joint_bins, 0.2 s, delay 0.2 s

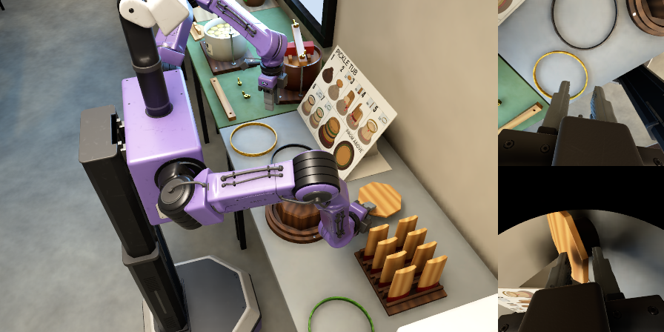R joints 115 18 8 105 150 -52 -80, 593 -175 51, 75 47 -47, -40 -25 -88, 30. L joints 148 47 45 126 -32 -87 42, 392 177 251, 0 0 -100, -67 -74 0, 30. Torso joints 805. Base. Camera 101 -835 1084, 13 67 -73, 97 -24 -5

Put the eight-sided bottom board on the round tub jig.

131 132 129 131 128 122 127 65 128 128 128 128 128 128 128 81 128 128 128 128
